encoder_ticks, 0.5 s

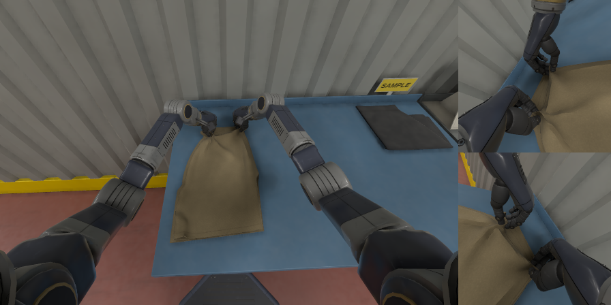R joints 0 57 -29 35 40 -53 -27, 695 -47 839, 2 1 -100, 79 61 2, 0, tips 16 43 121, 19 59 125, 3 55 125, -12 52 122, -28 54 109. L joints 9 50 -37 51 37 -57 -17, 667 82 839, 2 0 -100, -84 54 -2, 0, tips 14 -43 123, 18 -58 124, 3 -54 126, -12 -51 122, -27 -53 109. Torso joints 594. Base. Head 0 53. Camera 107 0 1447, 61 0 -80, 0 -100 0
2051,2694,1713,2444,2508,1448,1736,0,16,43,121,19,59,125,3,55,125,-12,52,122,-28,54,109,2155,2612,1632,2627,2469,1403,1852,0,14,-43,123,18,-58,124,3,-54,126,-12,-51,122,-27,-53,109,594,0,0,2048,2049,2647

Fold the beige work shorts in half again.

2049,2698,1713,2432,2507,1450,1733,0,20,73,104,19,34,115,5,41,119,-12,50,122,-28,52,109,2153,2613,1632,2619,2469,1403,1851,0,21,-78,102,20,-38,116,5,-41,119,-12,-50,122,-28,-54,109,594,0,0,2048,2049,2646
